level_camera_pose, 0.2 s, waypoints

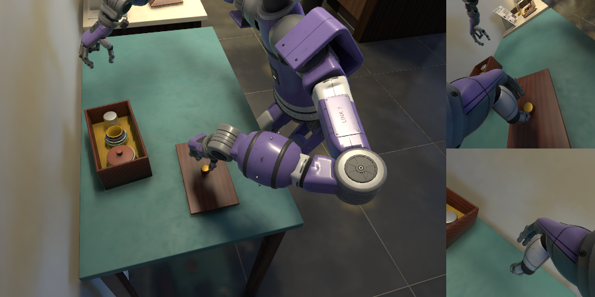R -400 667 921, 0 100 0, -93 0 -37, 51, tips 15 13 124, 24 80 125, 6 80 125, -10 40 66. L -19 745 557, 1 100 0, 60 -1 -80, 38, tips 15 -20 125, 24 -73 125, 6 -73 125, -10 -40 66. Base. Camera 820, 3 77 63, 100 -4 0
R400667480500600500407500463051t500500500i500500500m500500500r500500500 L495686389501600500560499420038t500500500i500500500m500500500r500500500 B500500500

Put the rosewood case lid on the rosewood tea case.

Ri500499500r500500499 L495693389501600500560499420038
